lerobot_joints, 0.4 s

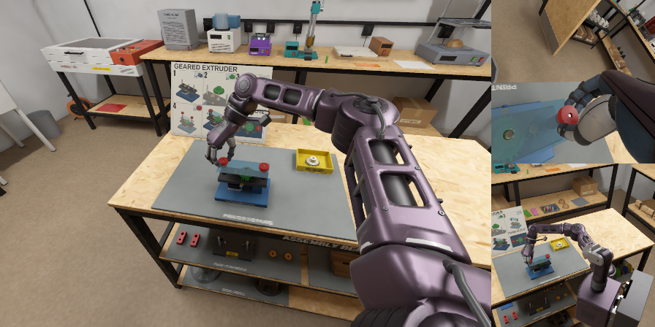R joints 100 41 -101 71 134 -76 -74, 537 -145 130, 0 0 -100, -14 99 0, 21, tips 13 23 104, 20 56 105, 5 56 104, -8 34 52, -18 33 48. Torso joints 603. Base. Head -24 42. Camera 129 -36 492, 68 -30 -67, -40 -92 0
{"j1.pos": 100.1, "j2.pos": 40.6, "j3.pos": -101.1, "j4.pos": 71.0, "j5.pos": 133.8, "j6.pos": -75.8, "j7.pos": -73.7, "grip.pos": 25, "thumb_x.pos": 12.8, "thumb_y.pos": 22.8, "thumb_z.pos": 104.0, "index_x.pos": 19.6, "index_y.pos": 56.2, "index_z.pos": 104.9, "middle_x.pos": 4.5, "middle_y.pos": 55.6, "middle_z.pos": 104.2, "ring_x.pos": -8.1, "ring_y.pos": 34.2, "ring_z.pos": 52.3, "little_x.pos": -17.5, "little_y.pos": 33.2, "little_z.pos": 47.6, "t1.pos": 603.3, "forward.pos": 0.0, "left.pos": 0.0, "turn_left.pos": 0.0, "pan.pos": -23.7, "tilt.pos": 41.7}

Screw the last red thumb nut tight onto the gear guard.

{"j1.pos": 113.4, "j2.pos": 49.1, "j3.pos": -117.5, "j4.pos": 95.8, "j5.pos": 114.5, "j6.pos": -43.9, "j7.pos": -17.1, "grip.pos": 7, "thumb_x.pos": 14.8, "thumb_y.pos": 46.0, "thumb_z.pos": 96.0, "index_x.pos": 17.8, "index_y.pos": 43.2, "index_z.pos": 101.1, "middle_x.pos": 4.4, "middle_y.pos": 44.5, "middle_z.pos": 100.2, "ring_x.pos": -8.0, "ring_y.pos": 34.3, "ring_z.pos": 49.1, "little_x.pos": -17.4, "little_y.pos": 33.7, "little_z.pos": 45.0, "t1.pos": 603.3, "forward.pos": 0.1, "left.pos": 0.0, "turn_left.pos": 0.0, "pan.pos": -23.5, "tilt.pos": 41.8}
